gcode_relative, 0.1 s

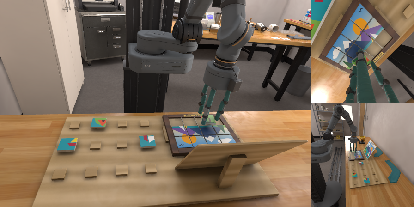R 418 174 69, 0 -1 -100, -17 -99 1, 59. Base. Camera 931 -130 483, -81 16 -56, 14 99 8

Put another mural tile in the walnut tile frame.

G91 G1 X-5.0 Y11.8 Z-3.1 A0.0 B0.1 C2.2 S48.0
